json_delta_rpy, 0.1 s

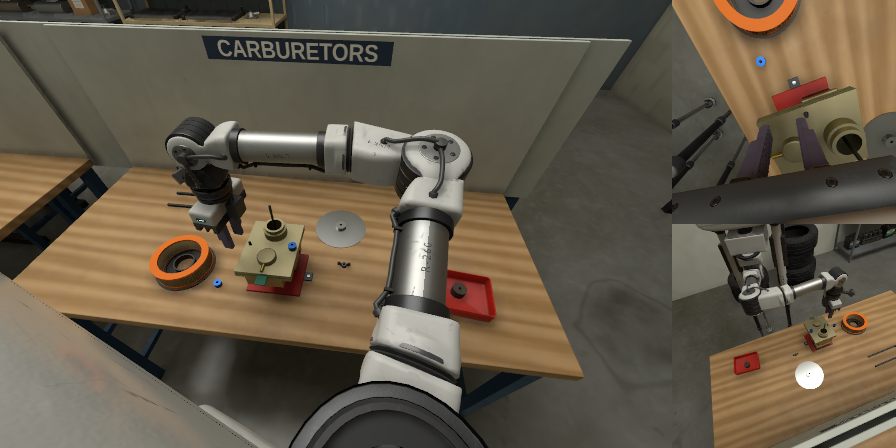R 495 405 184, 0 0 -100, 98 20 0, 30. Base. Head 26 47. Camera 242 35 639, 61 30 -73, 44 -90 0

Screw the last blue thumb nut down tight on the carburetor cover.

{"arm": {"position": {"x": -11.2, "y": 16.4, "z": -5.0}, "rotation": {"roll": -0.1, "pitch": 0.2, "yaw": 10.4}}}
